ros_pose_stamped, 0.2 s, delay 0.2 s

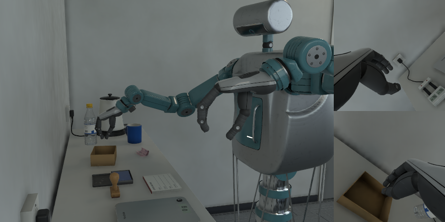R 658 -299 114, 14 -2 -99, 98 -15 14, 3, tips 15 38 124, 21 56 126, 4 56 125. L 467 512 312, 34 -6 -94, -93 16 -34, 40, tips 15 -19 125, 21 -74 125, 4 -74 125. Camera 719 1109 454, -23 -96 -16, -97 24 0
right_pose: {position: {x: 0.6577, y: -0.2991, z: 0.1139}, orientation: {x: 0.757, y: 0.649, z: 0.046, w: 0.054}}
right_gripper: {position: 0.0026}
right_thumb: {thumb_x: 0.0152, thumb_y: 0.0382, thumb_z: 0.1244}
right_index: {index_x: 0.0210, index_y: 0.0557, index_z: 0.1257}
right_middle: {middle_x: 0.0041, middle_y: 0.0558, middle_z: 0.1253}
left_pose: {position: {x: 0.4673, y: 0.5116, z: 0.3117}, orientation: {x: -0.634, y: 0.754, z: -0.133, w: 0.112}}
left_gripper: {position: 0.0399}
left_thumb: {thumb_x: 0.0151, thumb_y: -0.0195, thumb_z: 0.1246}
left_index: {index_x: 0.0207, index_y: -0.0745, index_z: 0.1250}
left_middle: {middle_x: 0.0042, middle_y: -0.0743, middle_z: 0.1252}

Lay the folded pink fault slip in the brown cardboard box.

right_pose: {position: {x: 0.6458, y: -0.3042, z: 0.1120}, orientation: {x: 0.749, y: 0.659, z: 0.047, w: 0.054}}
right_gripper: {position: 0.0059}
right_thumb: {thumb_x: 0.0152, thumb_y: 0.0352, thumb_z: 0.1244}
right_index: {index_x: 0.0210, index_y: 0.0587, index_z: 0.1257}
right_middle: {middle_x: 0.0041, middle_y: 0.0578, middle_z: 0.1253}
left_pose: {position: {x: 0.4672, y: 0.5112, z: 0.3117}, orientation: {x: -0.634, y: 0.754, z: -0.133, w: 0.112}}
left_gripper: {position: 0.0400}
left_thumb: {thumb_x: 0.0146, thumb_y: -0.0192, thumb_z: 0.1247}
left_index: {index_x: 0.0208, index_y: -0.0750, index_z: 0.1243}
